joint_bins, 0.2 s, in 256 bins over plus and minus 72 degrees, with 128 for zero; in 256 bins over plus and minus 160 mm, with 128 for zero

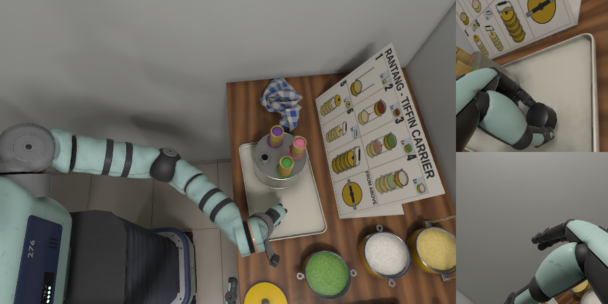R joints 50 -9 7 131 34 -90 110, 521 -84 1268, 54 84 10, 84 -55 5, 81, tips 13 -10 103, 18 89 104, 3 90 105. L joints 59 13 -42 71 48 -123 131, 597 88 852, 4 0 -100, -72 -70 -2, 16, tips 13 -18 104, 12 -58 105, 5 -37 58. Torso joints 248. Base. Camera 504 -42 1707, -2 39 -92, 99 -9 -7

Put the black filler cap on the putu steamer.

128 128 128 128 128 128 128 255 128 128 128 128 128 128 128 128 128 124 133 136 146 128 116 133 4 128 128 128 128 128 128 128 128 127 128 128 128 128
